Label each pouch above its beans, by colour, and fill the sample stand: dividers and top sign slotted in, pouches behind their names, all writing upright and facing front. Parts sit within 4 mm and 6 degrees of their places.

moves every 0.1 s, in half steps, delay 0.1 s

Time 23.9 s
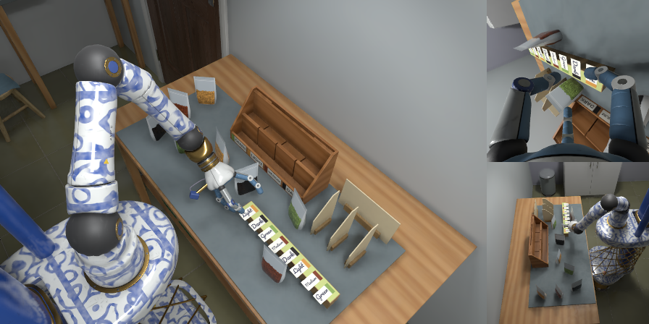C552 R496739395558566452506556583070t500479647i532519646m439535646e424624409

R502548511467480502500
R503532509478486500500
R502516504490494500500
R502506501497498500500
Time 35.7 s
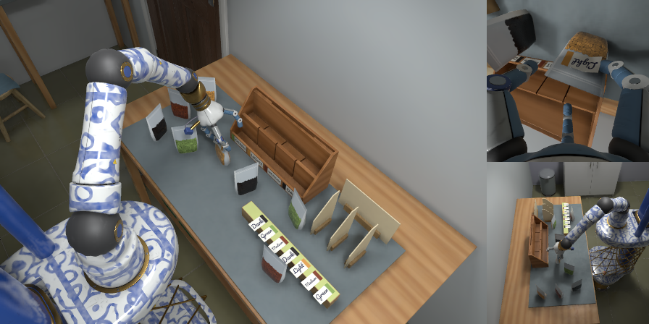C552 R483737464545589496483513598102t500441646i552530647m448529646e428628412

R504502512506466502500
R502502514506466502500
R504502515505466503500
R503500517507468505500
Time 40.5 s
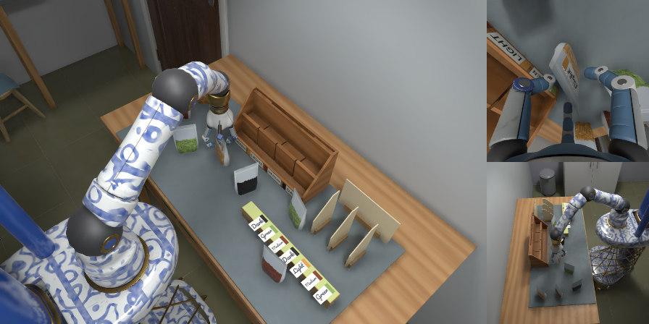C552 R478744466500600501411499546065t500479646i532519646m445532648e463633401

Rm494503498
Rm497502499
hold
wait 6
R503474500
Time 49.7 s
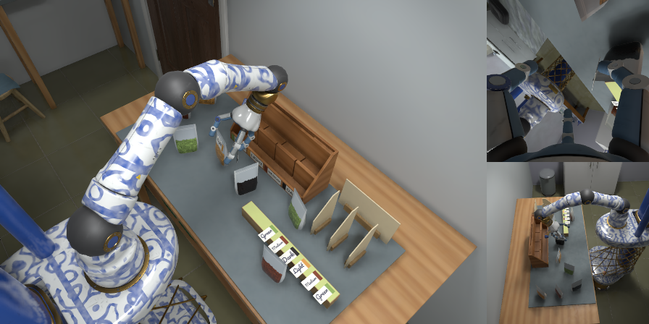C552 R485718437446580473576532443114t500441646i550529646m433539647e463637404

Rm504498500
Rm504498500
Rm504498500
Rm504498500
Rm504498500
Rm504497500
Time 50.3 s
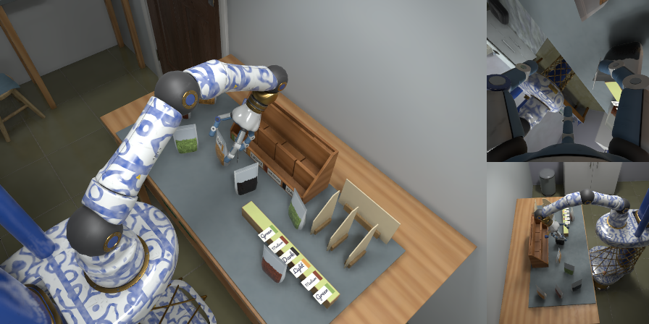C552 R486718437446580473576532443108t500441646i552530646m442534647e463637404

Rm504497500
Ri499500500m504497500
Rm504498500
Rm504498500
R499506502498506499500
R497520505497516498500
R497534505497518498500
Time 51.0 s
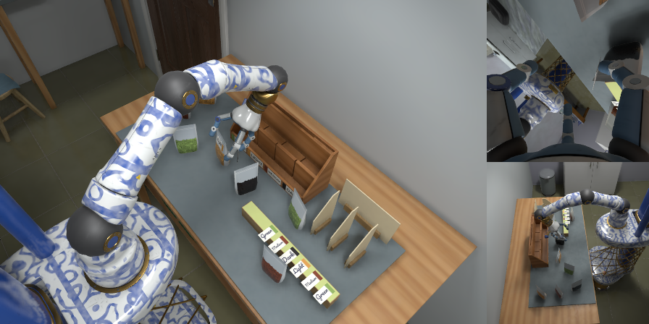C552 R485718437446580473575531441103t500441646i551530646m448530647e463637404

R498546506498516499500
R499552504500510500500i500499500
R500552500500504500500
R503540495
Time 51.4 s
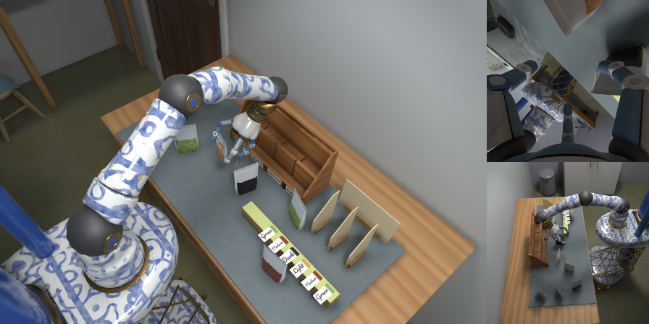C552 R485728438444580478568529433102t500441646i551530646m449530647e465641406

R510520490
R514506488
R515502489i499500501
R517502493
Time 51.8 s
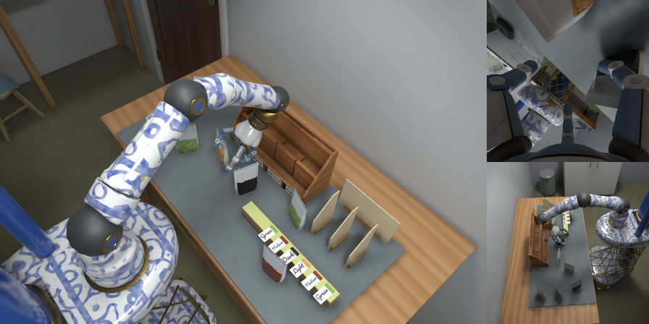C552 R487733437443580478567529432102t500441646i551529646m449530647e467644406

R519502494
R516504491
R512504489
R511502488
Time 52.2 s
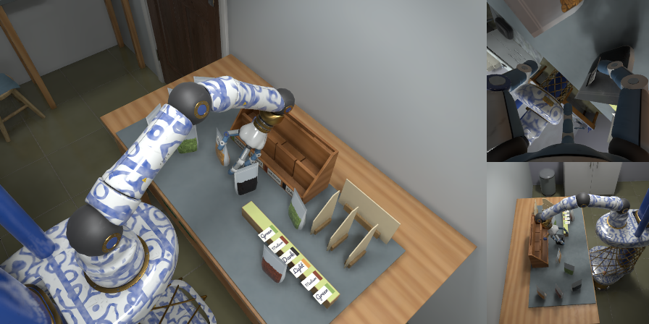C552 R490734435444580478568529432102t500441646i551529647m449530647e469645405

R509502487i500500499
R506502487
R507500490
R505500493
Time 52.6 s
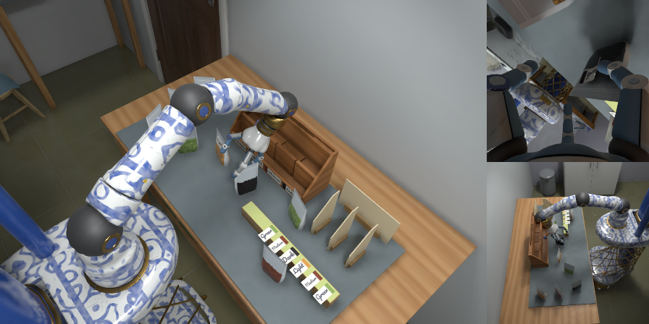C552 R492735432444580478568529432102t500441646i550529647m449530647e470645404

Ri501501500
R501500498500496500500
R501500496501488498500
R502500494501478496500
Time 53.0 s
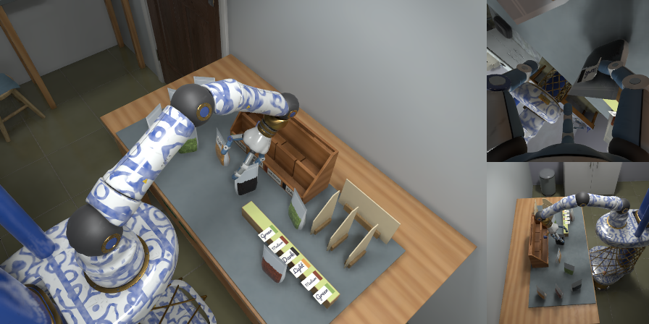C552 R493735431444580477569529434102t500441646i551530647m449530647e470645404

R504500491502470494500
R505502489502466494500
R505502489503464492500
R507502490503464492500
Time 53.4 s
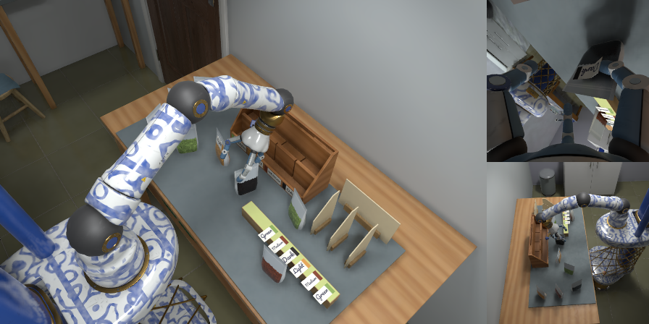C552 R494735429454582467583527452102t500441646i551530647m449530647e467644406

R508502489502462494500
R510502490502462494500
R509502491503464492500
R509502491505462493500
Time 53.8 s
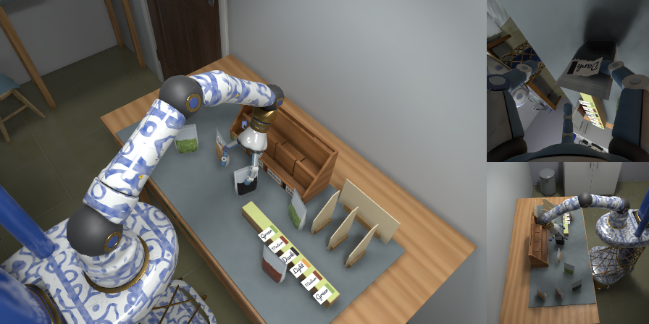C552 R497736426469585458595523478102t500441646i551530647m449530647e462641407

R511500491503464492500i500499500
R513500492502464494500
R512500494502462494500
R512502494503462492500
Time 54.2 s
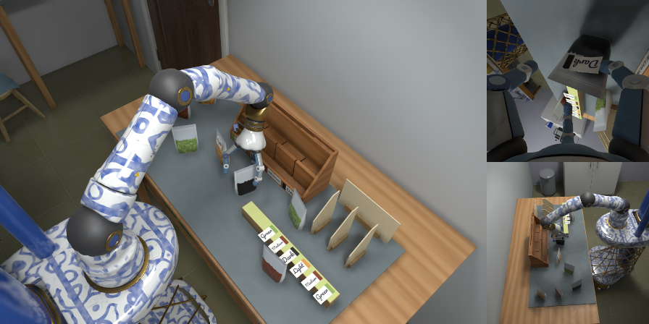C552 R499737425484587454598520502102t500441646i551529647m449530647e459637408

R512502494503464492500
R513500495503464492500
R515500496503464492500
R517500497502464494500i499500500
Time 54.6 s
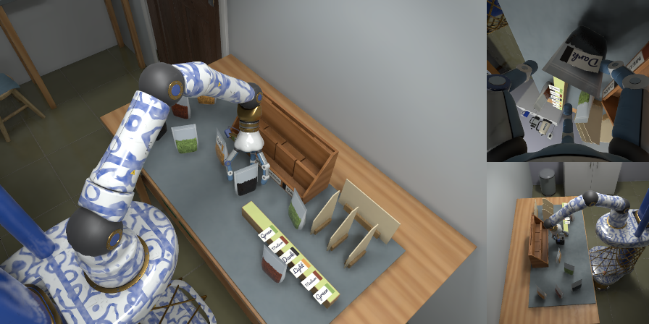C552 R502737423501589454594514530102t500441646i551529647m449530647e454633407

R517500500502464494500
R516500501503466495500
R514500500503472495500e481486499
R510500500502482497500e484492501
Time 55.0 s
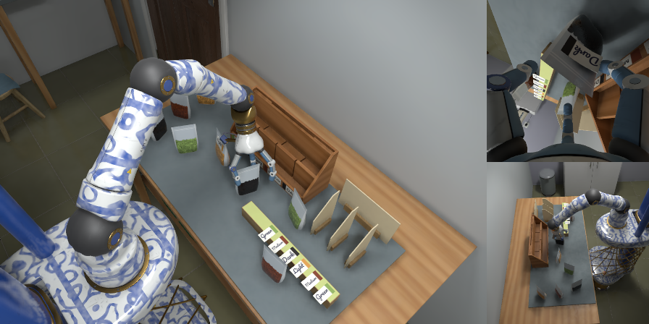C552 R507737423519589459582509556102t500441646i551529647m449530647e450629406

Ri500501500e494496501
hold
hold
hold
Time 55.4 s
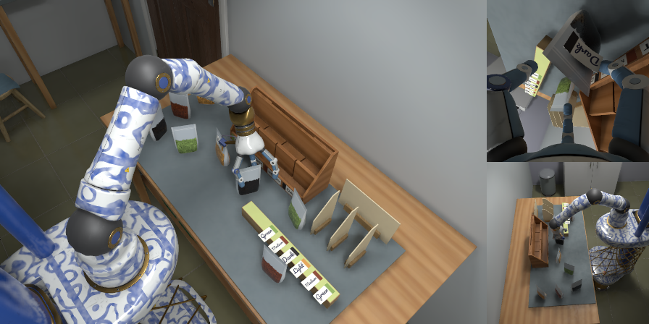C552 R508737423522589461579507561102t500441646i551530647m449530647e449628406

hold
R506500499501484496500
R514500498502470494500
R514500498503466492500
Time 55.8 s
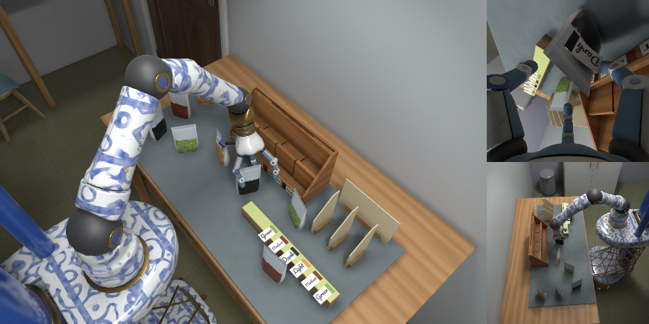C552 R509738423526589463574506567102t500441646i551530647m449530647e448627406

R514500498503466492500i500499500
R514500498502464494500
R513500499502464494500
R513500499503466492500
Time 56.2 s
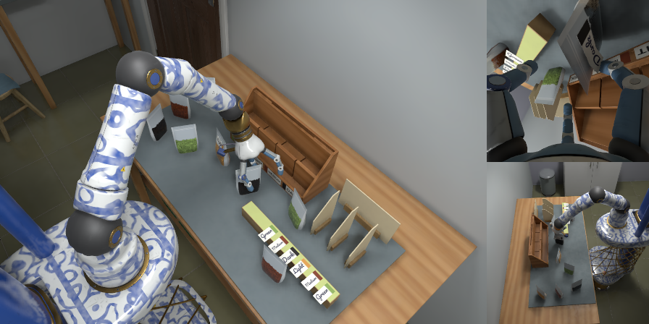C552 R512738423538588472557502582102t500441646i551530647m449530647e446624404

R512500501503466492500
R511498505502466494500
R510498507502466494500
R510498507503466492500
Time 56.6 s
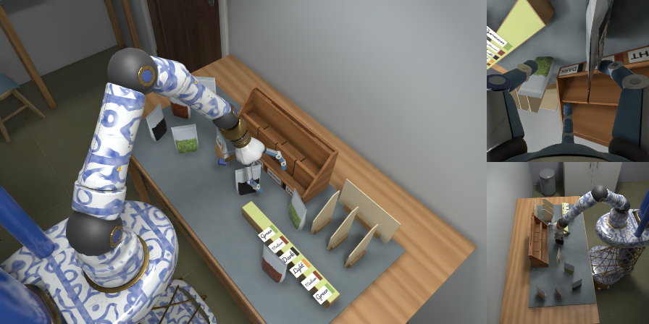C552 R516738424549586487530497595102t500441646i551529647m449530647e442621403

R507498507503466492500
R504498505501480496500
hold
hold
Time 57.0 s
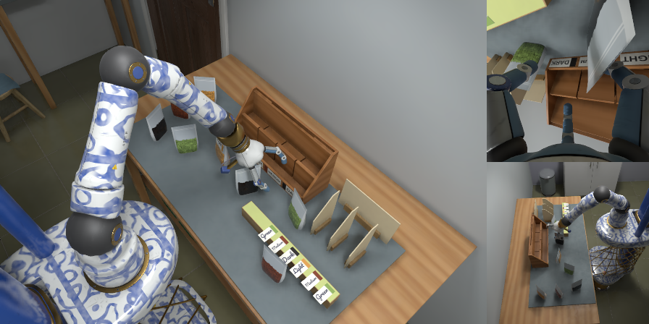C552 R517737426554584497512496599102t500441646i551529647m449530647e439621404

hold
R496498512500502503500t500503500i497499500m502498500
R494500523503506507500t500508500i492496500m507496500
R489504516506516516500t500512500i489494500m511494500
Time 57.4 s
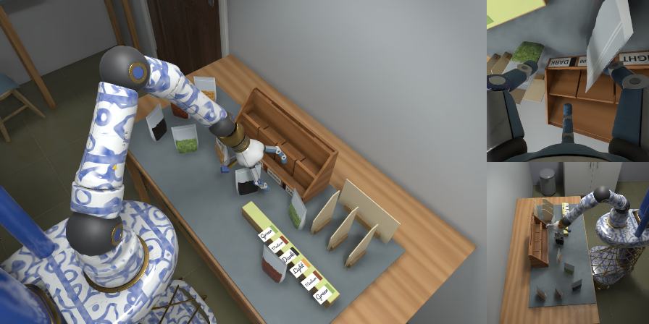C552 R517737427553585497512495599101t500441646i551529647m449529647e440621403

R482510505509524526500i490494500m511494500
R478514497510530534500t500506500i490494500m510494500
R472516495513534541500t500505500i490494500m510494500
R471514497515534542500t500509500i490494500m510494500
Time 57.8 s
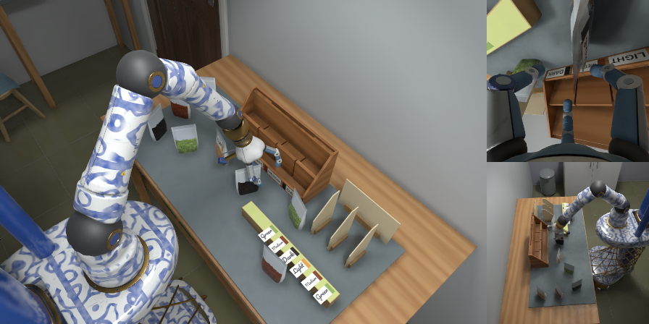C552 R512740429534594494533494594074t500453646i538522647m462522647e455619394

R472514495514534539500t500511500i490494500m510494500
R475514497510530534500t500512500i490494500m511494500
R480512498509524528500t500512500i490494500m511494500
R487506498506516519500t500512500i490494500m511494500
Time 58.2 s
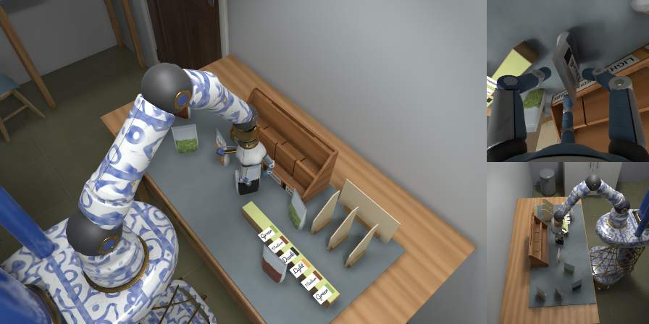C552 R505743428507600498555498583048t500466646i526515647m473515647e465621387

R494502498505508511500t500512500i490494500m510494500
R498502499t500511500i495497500m505497500
Rt500505500i496498500m504498500
R500500500499500502500t500502500i499499499m501499499
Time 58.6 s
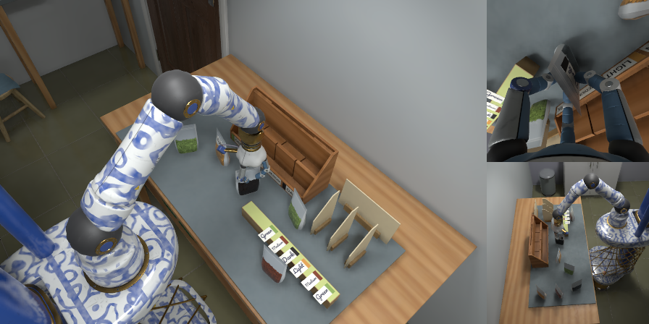C552 R504744428500600501560499580024t500480647i518510647m483510647e467621385

Rt500503498i493496497m507496497
R500500500t500508496i487493493m513493493
Rt500512494i481490490m519490490
Rt500512494i480489489m518491490
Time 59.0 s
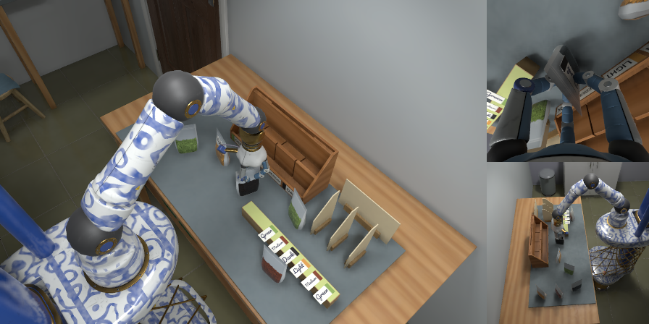C552 R504744428500600500560500580017t500483645i516509646m487505645e468622386

Rt500511494i480489488m516494491
Rt500509496i481488489m513499494
Rt500506497i484488490m511503496
Rt500504498i485488491m510505497
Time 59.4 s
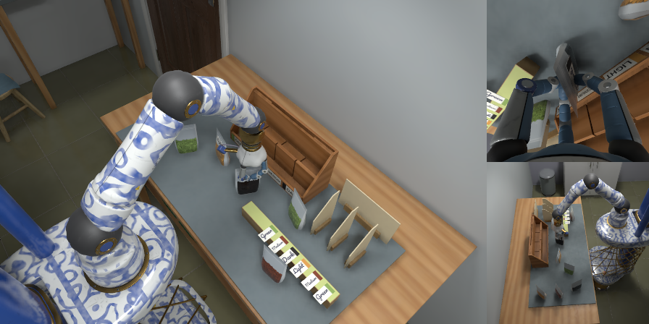C552 R504744428500600500560500580010t500488643i514510646m491498642e468622386

Rt500503499i487488492m509506498
Rt500502499i488488492m508507498
Ri488488493m508508499
Rt500495500i504502499m493504500
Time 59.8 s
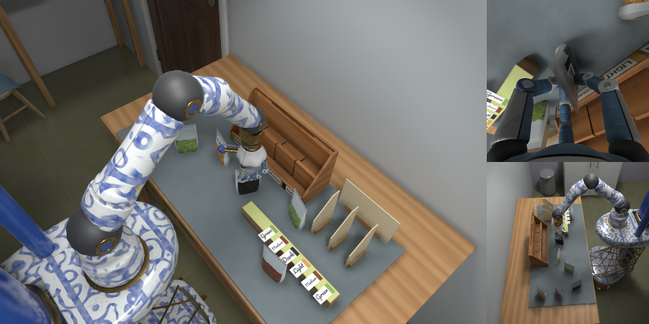C552 R504744428500600500560500580011t500487643i515509646m491499642e468622386

Rt500492500i506505499m493503499
Rt500490500i505506499m491504502
Rt500494500i506506499m485508506
Rt500500502i510505501m487510506
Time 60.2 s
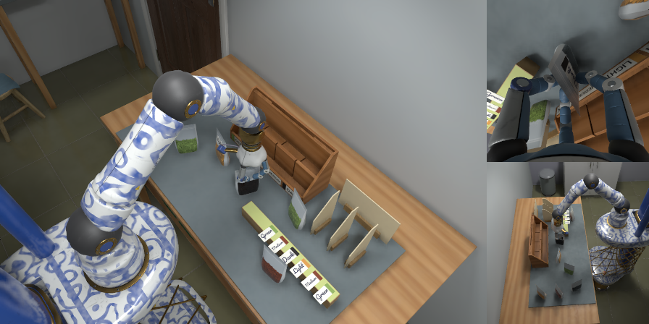C552 R504744428500600500560500580023t500480643i520513645m485502642e468622386

Ri512505501m487512505
Rt500502502m487513503
Ri505502501m486512503
Rt500500501m486511501
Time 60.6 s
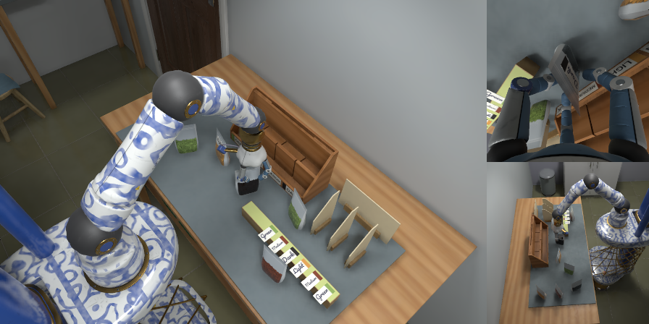C552 R504744428500600500560500580043t500479645i530518646m470515649e468622386

Rm485510500
Rm485509499
Rm485509498
Rm487508497
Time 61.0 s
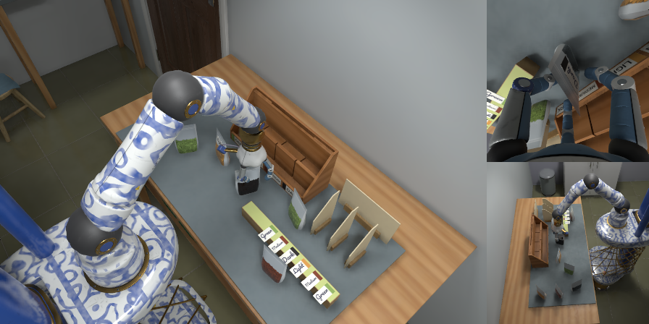C552 R504744428500600500560500580061t500479646i532519647m451528650e468622386

R500496500m490506497
R501478498
R501458498501500498500
R500442497
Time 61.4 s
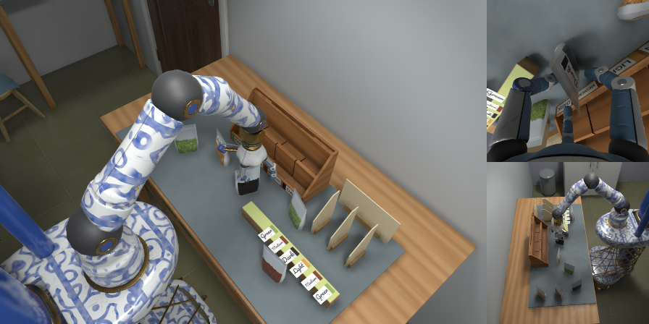C552 R504740428500600500560500580069t500479646i532519647m440535647e466619384

R500434497498498499500
R498438486493488493500
R498448472484474484500
R494464452478466480500
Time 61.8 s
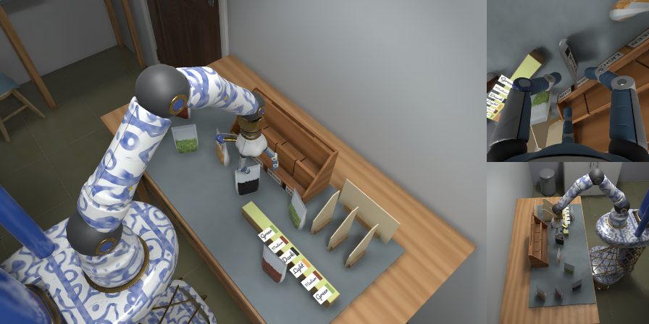C552 R504727426505600498554499584070t500479646i532519647m439535647e458612380

R495484438474464477500
R494510428470464477500
R494534425464464478500
R494550428462464478500
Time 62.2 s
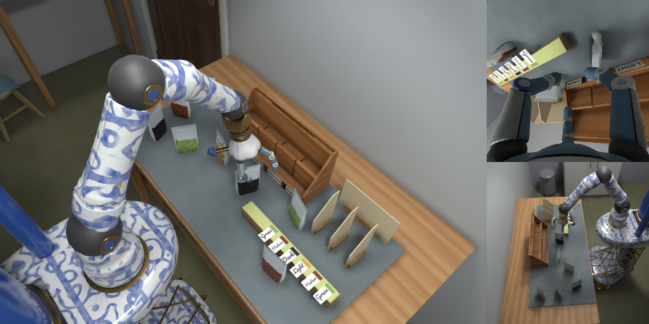C552 R503726411524595482531510595070t500479646i532519647m439535647e450608381

R495560426459464479500
R495562426457466482500
R500562427455468484500
R511564432454468482500e484578596
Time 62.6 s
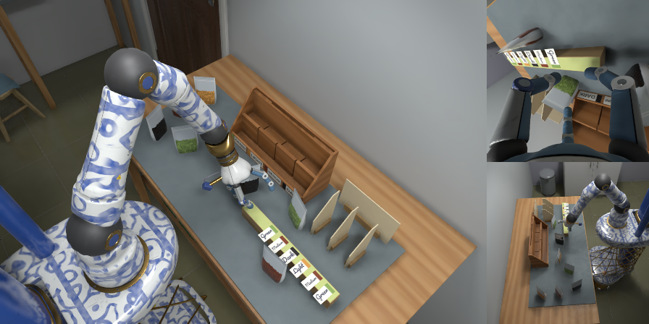C552 R503737397542584466511533594070t500479646i532519647m439535647e447613392

R520564441454470482500
R528556449457476485500
R533542460462480488500
R527528472471486492500
